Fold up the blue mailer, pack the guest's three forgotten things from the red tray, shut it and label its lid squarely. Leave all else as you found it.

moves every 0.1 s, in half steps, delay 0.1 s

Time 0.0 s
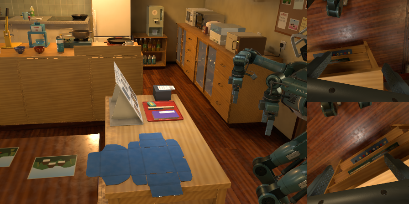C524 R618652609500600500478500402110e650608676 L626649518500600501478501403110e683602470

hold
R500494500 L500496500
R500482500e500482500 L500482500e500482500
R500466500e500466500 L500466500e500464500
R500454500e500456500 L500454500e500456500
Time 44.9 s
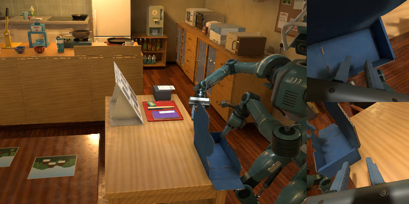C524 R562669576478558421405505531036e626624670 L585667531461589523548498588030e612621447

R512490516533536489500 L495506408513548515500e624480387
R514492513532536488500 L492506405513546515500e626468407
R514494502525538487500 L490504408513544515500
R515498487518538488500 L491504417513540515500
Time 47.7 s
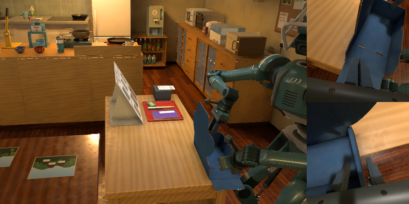C524 R577679559466594497491500600036e594632636 L573677487480568570596499528000e651622416

R490548498 L459522493505510502500
hold
R500500500 L500498500
hold
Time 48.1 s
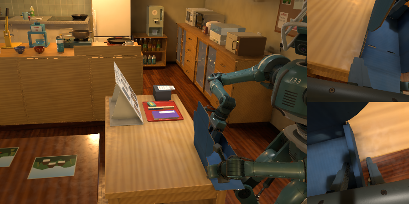C524 R575689559466594497491500600036e595636636 L565682485485564575598499520000e643627421

R499500502500500500472 L497502501
L487504505497496501500
L475506511494494499500e481494509
L470506513493494497500e475494513
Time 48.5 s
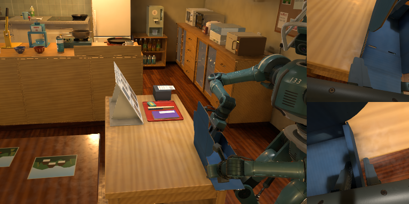C524 R575688559466594497491500600021e595636636 L564682485484565574598500521000e642627421

L470506513495494498500e472494514
R500500500 L470506513494494499500e475494513
R498500499 L472506514492494499500e476498514
R488500497500496500497 L478506514495494498500
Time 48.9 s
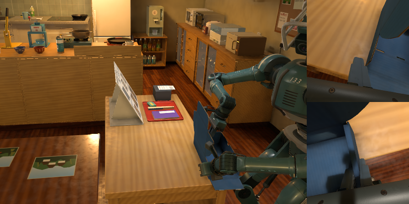C524 R575688559466594497490500600009e595636636 L557684488482569570597500525000e636626424

R477500497500494500500 L485506515496494498500
R473500497500494500500 L500508520496498500500
R473500497500494500500 L515508520496498500500
R483500499 L534504513493488497500
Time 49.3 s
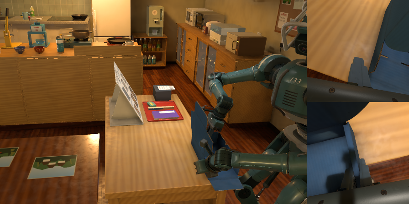C524 R572688559466594495487500599009e595635636 L554685492480572567596500528000e633626426

R495500498500498500500 L550500507487476494500
R500500500 L555498514484468491500
L553498523483462488500
L545498533487458490500
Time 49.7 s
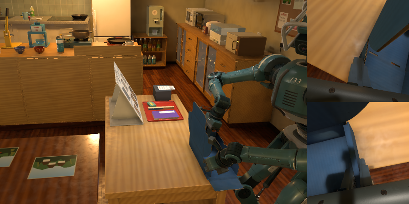C524 R569688558466594494484500599009e595635636 L564686494473578556590500543000e638620422

L533500539492454492500e499510502
L523500543498452495500e496542509
L510502551500448500500
L495502557502446505500
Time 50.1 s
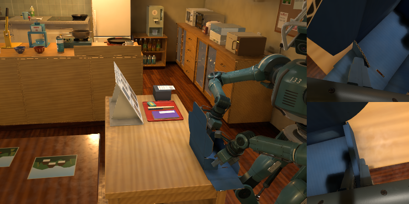C524 R569688558466594494484500599009e595635637 L571685502461583539571500570000e638621422

L476502555507448510500
L465502546508454512500
L464502532506464511500
L468500519505474509500
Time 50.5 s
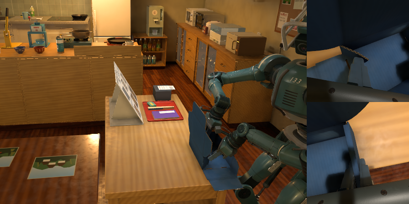C524 R569688558466594494485500599009e595635636 L567685514444579524540500592000e629632431

L476500509502484505500
L485500504501492503500
L493502501499496502500
hold
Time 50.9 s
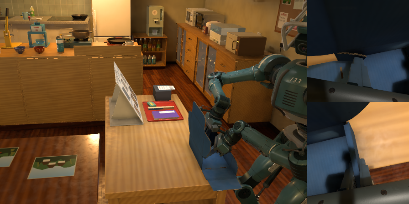C524 R569688558466594495485500599009e595635636 L562685517437576518527500596000e625636437

L500502500500500500500
hold
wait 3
L503500499500502500500
L513500495499508497500
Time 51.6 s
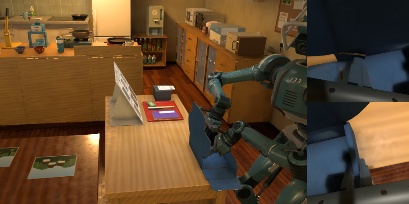C524 R569688558466594495485500599009e595635636 L562685517437575517526500597000e625636437

L525498487498518495500
L537496470496534489500
L544498454494548484500
L532498438493554486500e553434440
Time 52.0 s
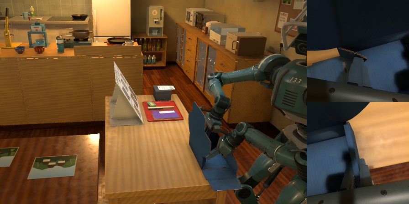C524 R569688558466594494485500599009e595635636 L567685513443579524540500592000e629632431

L515498432495552491500e546440455
L502496455499532497500e528464475
hold
hold
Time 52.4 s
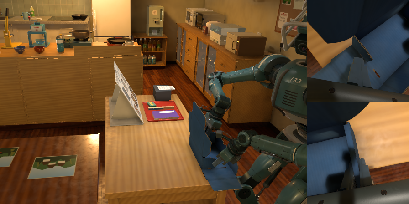C524 R569688558466594494485500599009e595635636 L571685501459583538568500573000e639621422

hold
hold
L533500484498526499500
L567502468496552498500
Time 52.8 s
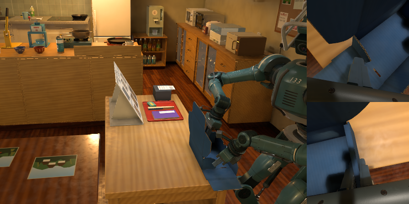C524 R569688558466594494485500599009e595635636 L571685501460583538569500573000e639621421

L583500460496558498500
L589502463498556499500
L589504476498552499500
L586506499500546500500
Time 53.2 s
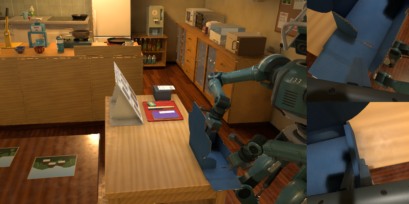C524 R569688558466594494485500599009e595635636 L588685493478585549591500540000e652617415

L565508540500534500500
L533506565498520499500
L485502539e450502515
L444498499500502500500
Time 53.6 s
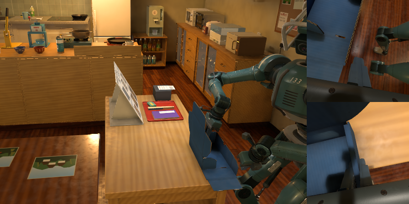C524 R569688558466594494485500599009e595635636 L602686499491585552599500516000e653618415

L426496494
L431496513
L443496536
L455496552
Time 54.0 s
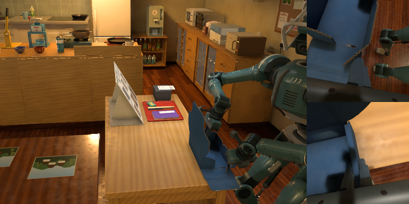C524 R569688558466594495486500599009e595635636 L589686501492585552599500515000e643618419

L475498561
L497500562
L515502555
L525502546
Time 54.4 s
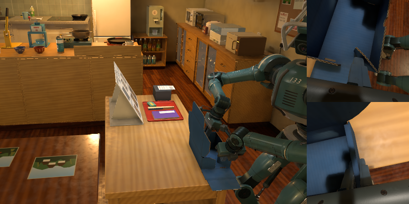C524 R569688558466594495485500599009e595635636 L583686513492585552599500515000e632620426

L524502530
L517502516
L510502507501500498500
hold
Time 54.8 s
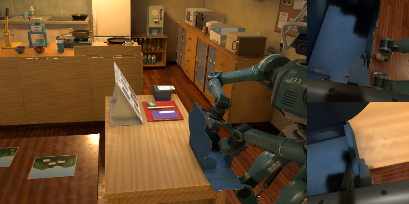C524 R569688558466594494484500599009e595635636 L588686520491585552599501515000e629621428

hold
L500500500
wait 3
L498500499
L491500491
L482500481
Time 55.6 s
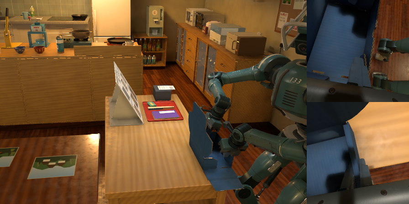C524 R569688558466594494484500599009e595635636 L588686521492585552599500515000e629621428

L475498458e515488487
L475496439
L494498430
L516498424504500502500
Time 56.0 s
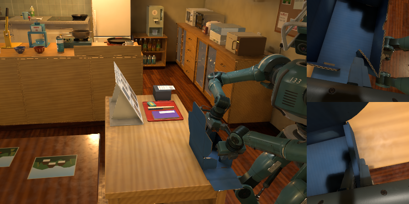C524 R569688558466594494484500599009e595635636 L583685512492585552599500515000e632619425

L532484407518500504500
L540470400532500507500
L527478433525500507500
L508492477
